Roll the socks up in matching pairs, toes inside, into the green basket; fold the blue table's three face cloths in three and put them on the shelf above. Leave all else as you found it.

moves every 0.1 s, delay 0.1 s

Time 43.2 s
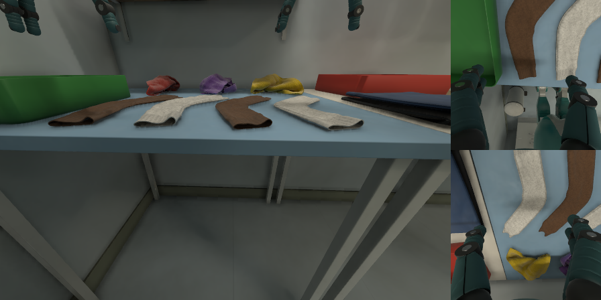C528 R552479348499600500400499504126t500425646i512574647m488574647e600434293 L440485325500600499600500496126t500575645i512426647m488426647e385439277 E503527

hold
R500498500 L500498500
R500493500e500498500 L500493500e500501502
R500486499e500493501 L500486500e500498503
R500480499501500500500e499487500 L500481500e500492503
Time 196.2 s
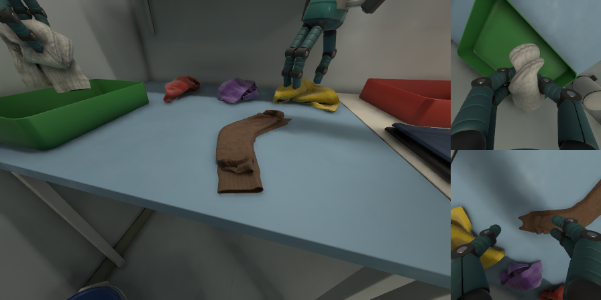C536 R545520343496600497416495445081t500450645i512549647m488548647e609449304 L404504344494598516534518408016t500518646i512485647m488486647e391458262 E480535

L486511503505516501500
L491517503504513501500
L496524504504510501500
L499527505503507501500
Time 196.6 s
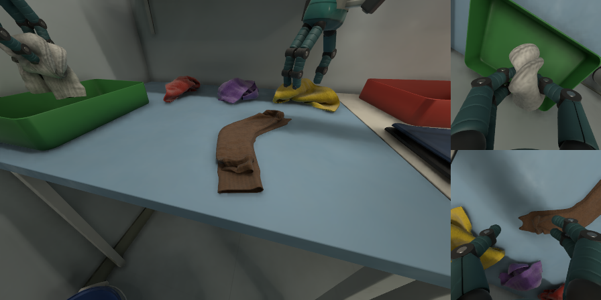C536 R545520343496600497416495445081t500450645i512549647m488548647e609449304 L400512345496597524514524404016t500518646i512485647m488486647e387462259 E480535

L499526505503505500500
L499525507503503500500
L498524510503502500500
L499522515503501500500
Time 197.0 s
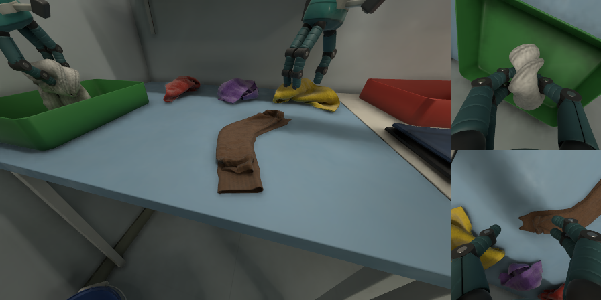C536 R545520343496600497416495445081t500450645i512549647m488548647e609449304 L399523349497596528509528404016t500518646i512485647m488486647e387468259 E480535

L499519519502500501500
L499516521503500501500
L499515521504500500500
L498516521505500500500
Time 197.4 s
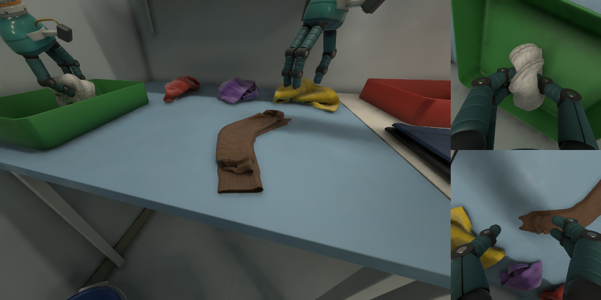C536 R545520343496600497416495445081t500450645i512549647m488548647e608449304 L398530356497595531508531405016t500518646i512485647m488486647e391471263 E480535

L499515521507500501500
L499514516511499502500
L499512509515499502500
L498509504516500502500
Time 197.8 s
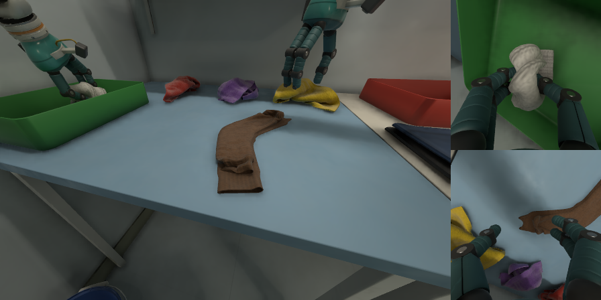C536 R545520343496600497416495445081t500450645i512549647m488548647e608449304 L398536364495590543508543410015t500518646i512485647m488486647e395476266 E480535

L499506501514501501500
L500503500511500501500
L501501499508500500500
hold
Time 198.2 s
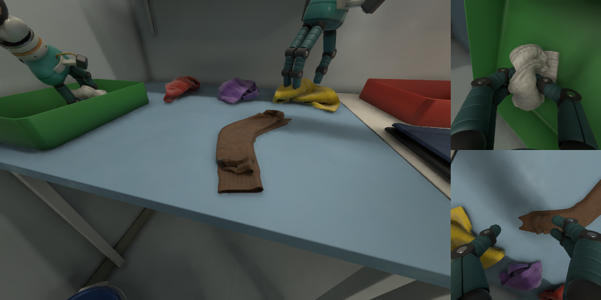C536 R545520343496600497416495445081t500450645i512549647m488548647e609449304 L398538365494579560507561421015t500517646i512485647m488486647e387480257 E480535

L500501500501500500500
hold
hold
hold
L500500499501500500500
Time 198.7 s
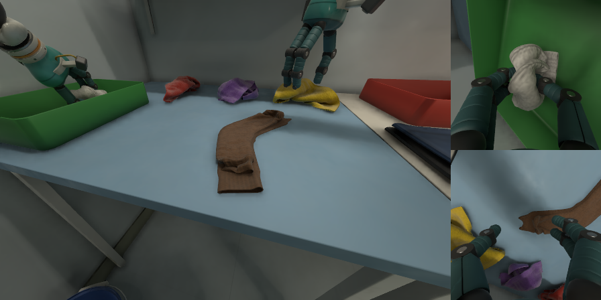C536 R545520343496600497416495445081t500450645i512549647m488548647e608449304 L398538365494579561507561421015t500517646i512485647m488486647e387481257 E480535

L500500497502500500500
L500500495504500500500
L500500495505500501500
L500501494505500501500
